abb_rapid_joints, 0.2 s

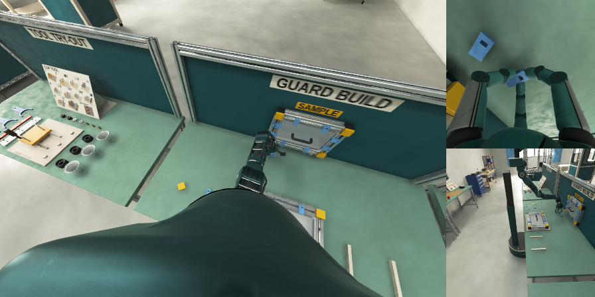R joints 10 34 49 -27 -56 -126, 594 -117 31, 1 8 -100, -61 79 6, 22, tips 0 -20 151, 16 9 151, -17 10 151. Torso joints 811. Base. Camera 97 16 842, 52 12 -85, 22 -97 0
MoveAbsJ [9.7,34.0,49.1,-27.1,-55.9,-126.0], vmax, fine, tool0;
g_MoveTo 21.9;
Set_thumb [0.0,-19.5,151.4];
Set_index [15.7,9.1,151.1];
Set_middle [-17.4,10.0,151.4];
Set_torso [811.2];
Set_base [0.0,0.0,0.0];

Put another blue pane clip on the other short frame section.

MoveAbsJ [13.5,34.9,50.0,-27.7,-66.3,-110.8], vmax, fine, tool0;
g_MoveTo 6.4;
Set_thumb [0.0,-13.5,148.8];
Set_index [10.0,5.2,148.2];
Set_middle [-9.5,5.1,147.5];
